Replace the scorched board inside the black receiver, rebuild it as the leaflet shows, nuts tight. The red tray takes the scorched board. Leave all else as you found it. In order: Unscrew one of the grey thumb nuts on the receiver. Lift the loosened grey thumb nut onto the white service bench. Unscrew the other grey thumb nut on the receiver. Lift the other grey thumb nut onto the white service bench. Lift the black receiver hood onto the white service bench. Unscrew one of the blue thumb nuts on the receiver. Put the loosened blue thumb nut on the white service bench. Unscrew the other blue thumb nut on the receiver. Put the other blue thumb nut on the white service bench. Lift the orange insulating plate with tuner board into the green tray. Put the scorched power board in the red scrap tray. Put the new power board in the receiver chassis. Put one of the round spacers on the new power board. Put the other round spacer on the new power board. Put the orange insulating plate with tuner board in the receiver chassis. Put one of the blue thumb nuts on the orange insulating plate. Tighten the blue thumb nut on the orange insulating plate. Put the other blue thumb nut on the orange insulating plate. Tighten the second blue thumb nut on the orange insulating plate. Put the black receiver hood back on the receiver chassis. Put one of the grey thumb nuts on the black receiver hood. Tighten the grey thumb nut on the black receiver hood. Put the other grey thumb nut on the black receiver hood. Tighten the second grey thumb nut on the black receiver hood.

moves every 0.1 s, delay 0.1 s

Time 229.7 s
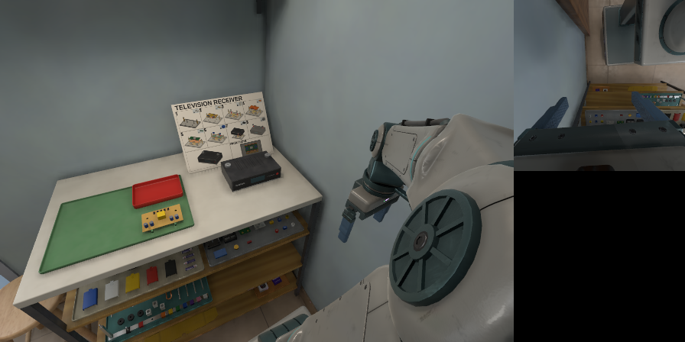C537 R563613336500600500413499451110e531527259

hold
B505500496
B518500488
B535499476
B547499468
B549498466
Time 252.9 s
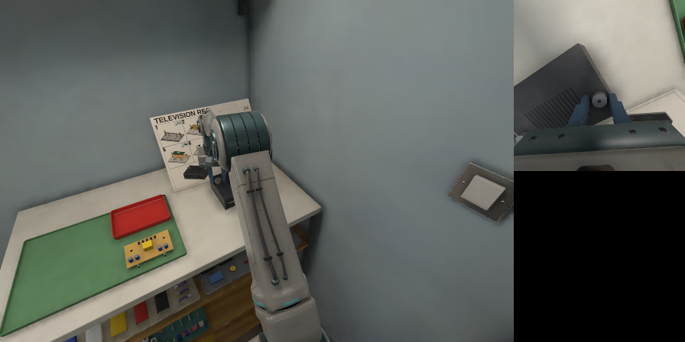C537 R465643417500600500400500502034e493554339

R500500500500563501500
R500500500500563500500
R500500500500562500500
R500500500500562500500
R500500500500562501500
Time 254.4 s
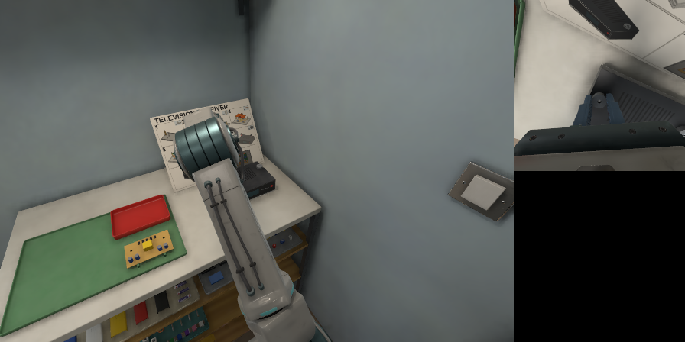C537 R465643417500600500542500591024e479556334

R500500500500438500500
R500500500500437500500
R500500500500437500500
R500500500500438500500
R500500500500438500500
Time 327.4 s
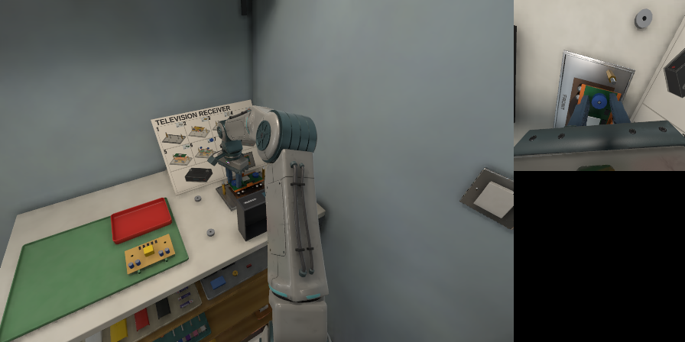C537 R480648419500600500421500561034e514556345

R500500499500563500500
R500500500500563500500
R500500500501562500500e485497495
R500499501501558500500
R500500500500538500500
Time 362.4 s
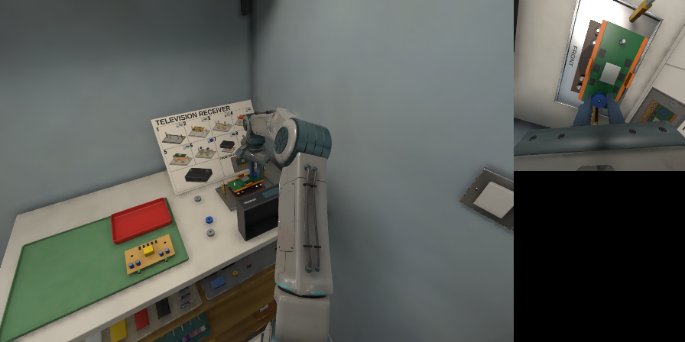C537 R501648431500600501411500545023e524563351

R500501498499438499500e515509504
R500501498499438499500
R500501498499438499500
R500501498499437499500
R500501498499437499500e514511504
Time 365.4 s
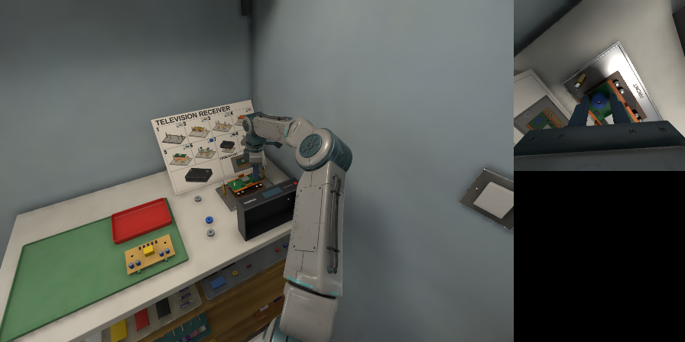C537 R501649431501600500494500400034e537572354

R499499500500562500500e488491497
R500500500500562500500
R500500500501563500500
R500500500501563500500
R500499499500562500500e489494497
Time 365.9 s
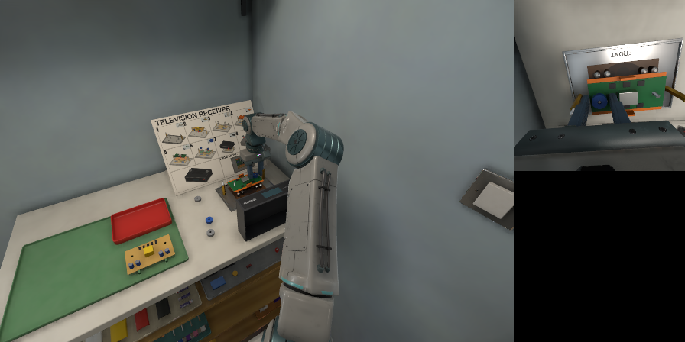C537 R501649431501600500414500449034e531567353

R500500500500562501500
R501500500500562501500
R500499500501562500500
R500499500500562500500
R499500500500562500500e486495498
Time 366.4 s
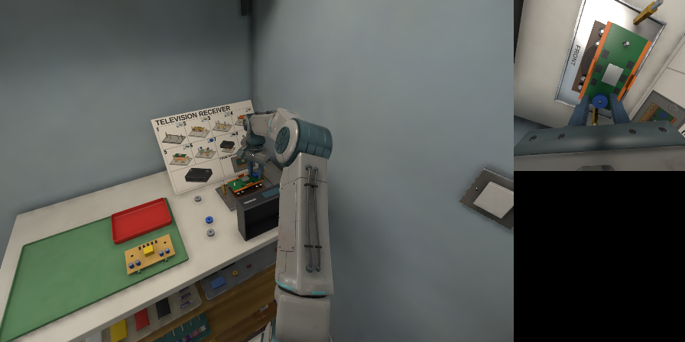C537 R501648431501600500420500560034e524563351

R500500500500563500500
R500500500500562500500
R500500500501562500500
R500500500501562500500e487497497
R500499499500563500500
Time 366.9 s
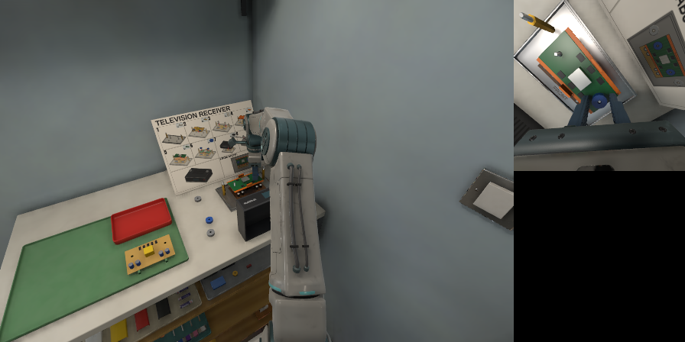C537 R501649431501600500514500599034e517561350

R500499500500559500500
R500500500500538500500
R500500500500512500486
R501500500500479500500
R500500500500454500500
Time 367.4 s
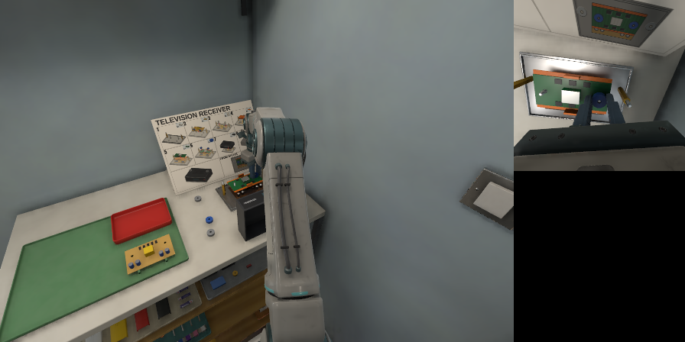C537 R501648431500600499570500571024e511561349

R500500500500440500500e517502502
R500500500500437500496
R500500500500437500500
R500500499500438500500
R500500499500438500500
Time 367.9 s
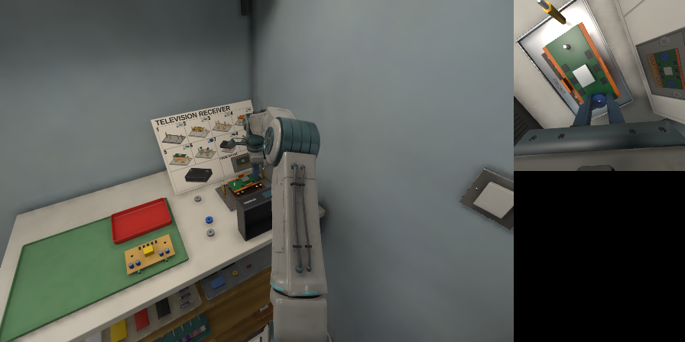C537 R501648431501600500476500597023e518561350

R500500499499438500500e517506503
R500500499499438500500
R500500499499438500500
R500500499499437499500
R500500499499437499500e516509504
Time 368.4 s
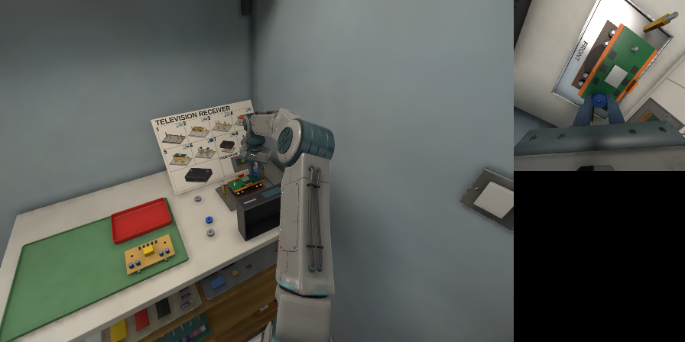C537 R501648431500600500403500525023e526564351

R500500499499438499500
R500500499499438500500
R500500499499438500500
R501500499499437500500
R501501499499437500500e513510503
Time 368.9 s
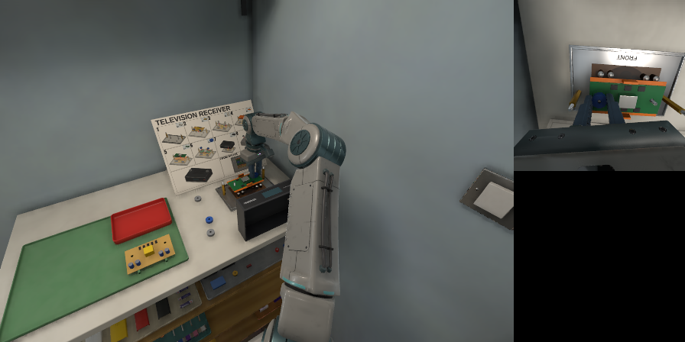C537 R500648431500600500432500427023e532568353

R501501499500438500500
R501501499500438499500e513512505
R501501499499438499500
R501501499499437499500
R501501499499438500500
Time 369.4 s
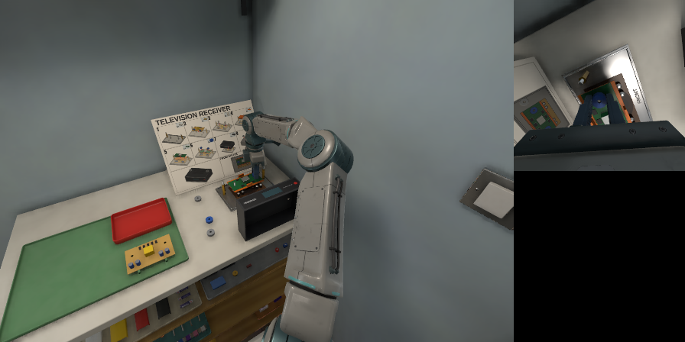C537 R500648431501600500521500402023e539573354

R500501500499438500500e511513503
R500501500499438500500
R500501500499437500500
R500501500500441500500
R500501500500461500500
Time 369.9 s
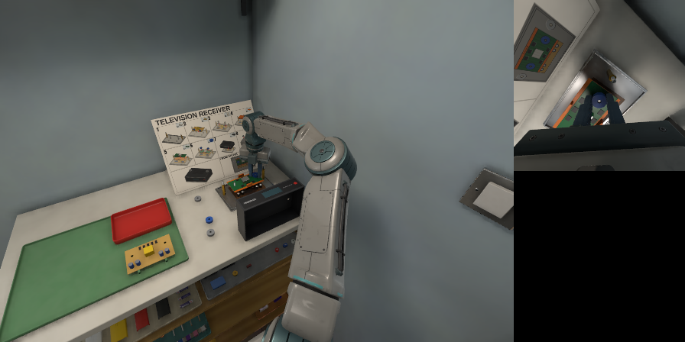C537 R501648431501600500599499483023e543578356

hold
hold
hold
R500501500500524500511e498499500
R500501500500548500500
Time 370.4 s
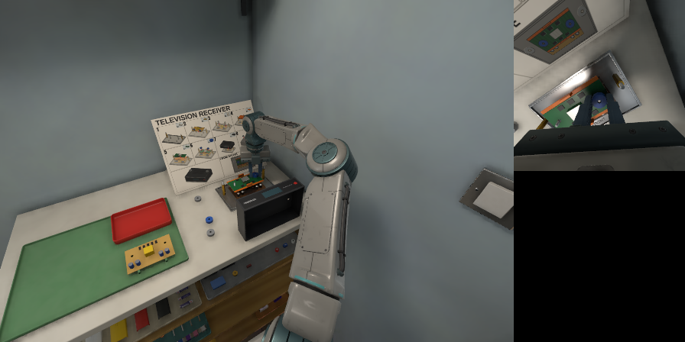C537 R500648431501600500600499505023e544579356

R500501500500562500500
R500499500500562500500e492489497
R500499500500562500500
R500500500500563500500
R500499500501563500500e490489497
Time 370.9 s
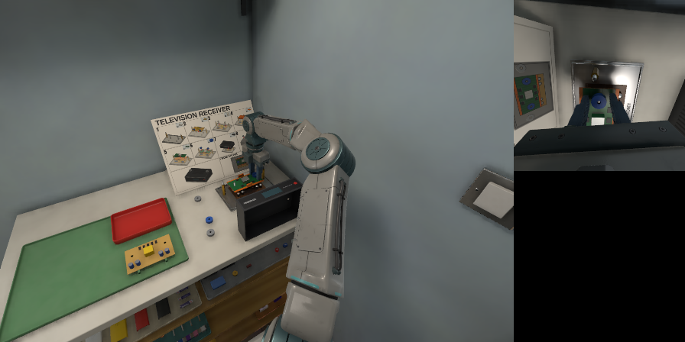C537 R501649431501600499555499417034e541575355

R500499500501562500500
R501500500500562500500
R500500500500562500500
R499499500500562500500e489491497
R500499500500562500500
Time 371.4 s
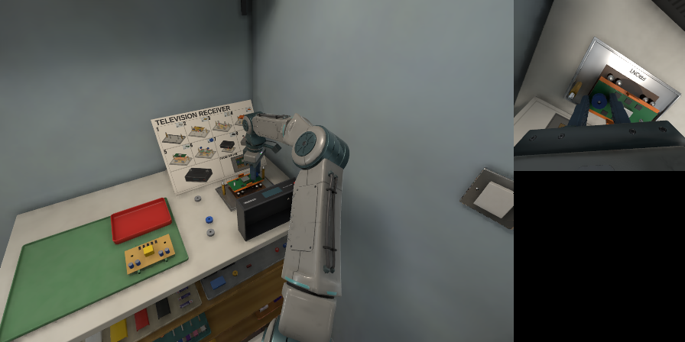C537 R501648431501600500463500407034e535569353

R500500500500563500500
R500500500501563500500
R500500499501562500500e488492496
R501499500500562501500
R500500500500562501500
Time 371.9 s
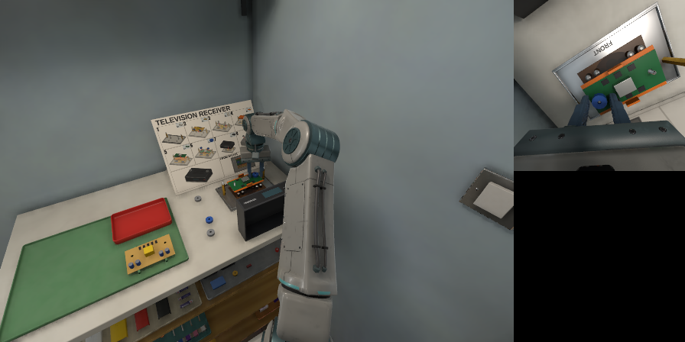C537 R501648431501600500400501500034e529565352

R499499500500562500500
R499500499500562500500e486494498
R500500500501563500500
R501500500501563500500
R500499500500562500500
